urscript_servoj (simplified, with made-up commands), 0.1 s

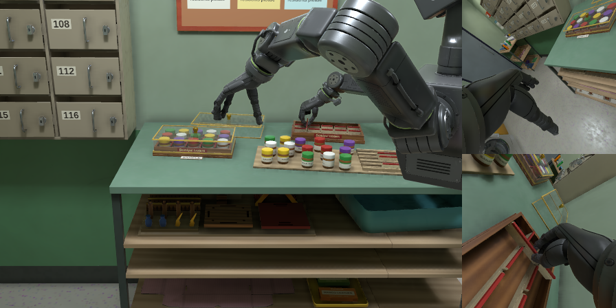R joints 61 61 -54 47 99 -53 -59, 597 -563 46, 14 -17 -98, 89 46 5, 0, tips 13 34 104, 20 46 105, 4 44 105, -8 36 48, -18 35 43. L joints -15 129 31 125 95 -55 59, 462 236 278, 0 0 -100, -100 0 0, 81, tips 13 10 103, 18 -89 104, 3 -90 105, -11 -90 102, -24 -88 86. Torso joints 668. Base. Camera -62 1192 581, 47 -82 -34, -87 -50 1
right: servoj([1.0559, 1.0721, -0.9498, 0.8118, 1.7320, -0.9223, -1.0340])
right: rq_move(255)
right: set_thumb([0.013, 0.034, 0.104])
right: set_index([0.020, 0.046, 0.105])
right: set_middle([0.004, 0.044, 0.105])
right: set_ring([-0.008, 0.036, 0.048])
right: set_little([-0.018, 0.035, 0.043])
left: servoj([-0.2563, 2.2456, 0.5333, 2.1743, 1.6625, -0.9597, 1.0358])
left: rq_move(0)
left: set_thumb([0.013, 0.010, 0.103])
left: set_index([0.018, -0.089, 0.104])
left: set_middle([0.003, -0.090, 0.105])
left: set_ring([-0.011, -0.090, 0.102])
left: set_little([-0.024, -0.088, 0.086])
set_torso([0.668])
set_base([0.000, 0.000, 0.0000])

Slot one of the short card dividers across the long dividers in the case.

right: servoj([1.0472, 1.0549, -0.9473, 0.7849, 1.7350, -0.9129, -1.0536])
right: set_thumb([0.015, 0.057, 0.093])
right: set_index([0.017, 0.035, 0.101])
right: set_middle([0.004, 0.032, 0.098])
right: set_ring([-0.009, 0.036, 0.047])
right: set_little([-0.018, 0.035, 0.044])
left: servoj([-0.2611, 2.2501, 0.5353, 2.1706, 1.6636, -0.9579, 1.0361])
